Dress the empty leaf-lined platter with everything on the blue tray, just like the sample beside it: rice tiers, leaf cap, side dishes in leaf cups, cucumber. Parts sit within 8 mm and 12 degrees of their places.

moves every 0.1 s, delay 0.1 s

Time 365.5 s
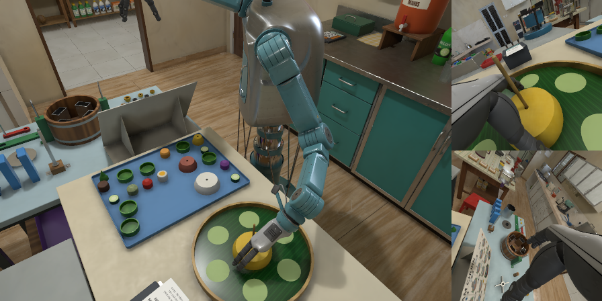C541 R425585522500600500400500497096t515488623i521606624m504606625e463572586 L518699367472594517568507573096t517522618i521384618m504385620e573657442

Lt500501500
Lt499500500
hold
L500493500
L500482500
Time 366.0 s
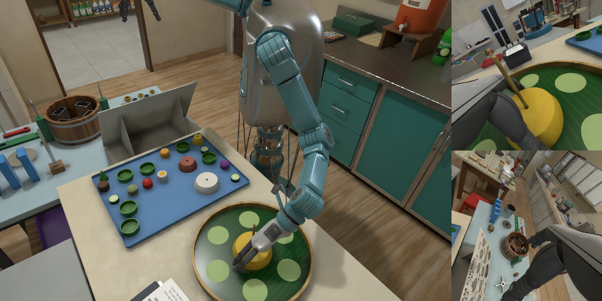C541 R425585522500600500400500497096t515488623i521606624m504606625e463572586 L518699367472594517568507573096t516521618i521385619m504385620e573657442

L499469502
L498458505500502500500
L491462517501507500500t500495503i500505503m500505503
L482479533501513500500t500491505
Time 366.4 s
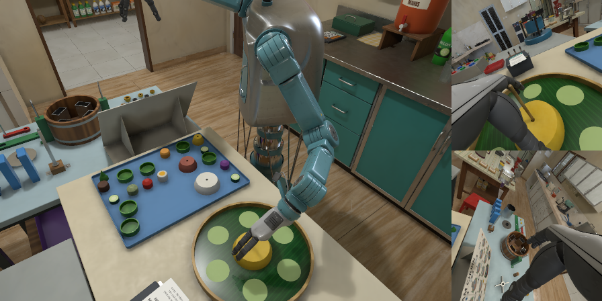C541 R425585522500600500400500497096t515488623i521606624m504606625e463572586 L517685369473595517569507572096t515521618i521385619m504385620e576654441

L475494545501517500500i500506503m500505503
L472499550501518499500t500495502i500506503m500505503
L472500551501518499500t500498501i500503502m500502501
L472500551501516500500t500495502i500503501e497508511
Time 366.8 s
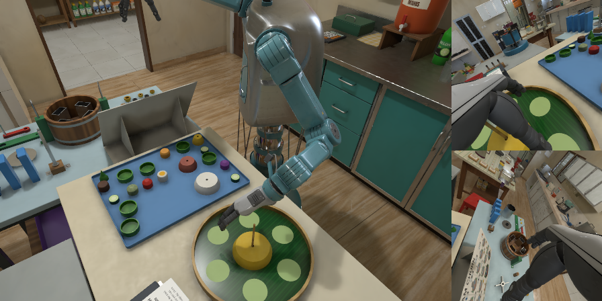C541 R425585522500600500400500497096t515488623i521606624m504606625e463572586 L507682387479595524584505554096t515512623i521393623m504392624e578654443

L472501551501514501500t500500501m500502501
L472500551501512500500t500497501i500503501m500502501
L473500551500511500500t500501499i500499500
L472500551500509500500i500499500
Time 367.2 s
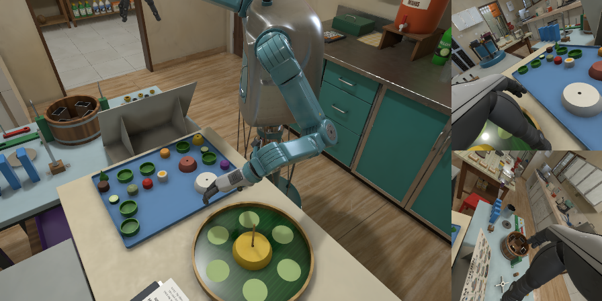C541 R425585522500600500400500497096t515488623i521606624m504606625e463572586 L496682409484595528593505537096t515510624i521395624m504394625e577657448

L472504550501507500500
L473509548501506500500
L479514540t500501500
L486518527500502501500e500504509
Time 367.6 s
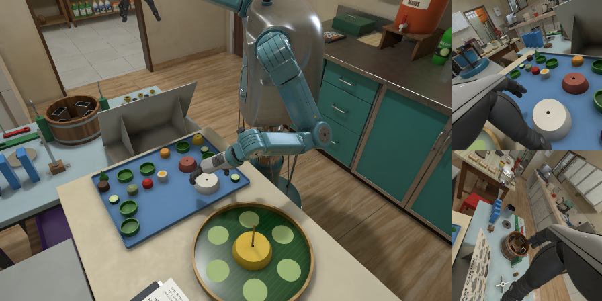C541 R425585522500600500400500497096t515488623i521606624m504606625e463572586 L485685429487595530596504527096t515511623i521394624m504394625e574661452

L493516515e504498501
L498509505501501500500
hold
L500501500500500500500
